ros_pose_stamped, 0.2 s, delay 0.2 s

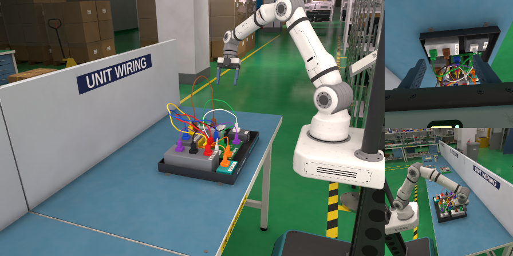R 556 -209 244, -1 42 -91, -100 -1 0, 80. Base. Camera 64 1320 636, 38 -85 -37, -92 -40 -4
pose: {position: {x: 0.5565, y: -0.2095, z: 0.2438}, orientation: {x: -0.692, y: 0.689, z: 0.153, w: 0.151}}
gripper: {position: 0.0798}
base: {forward: 0.0000, left: 0.0000, turn_left: 0.000}

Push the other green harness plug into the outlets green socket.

finished: true
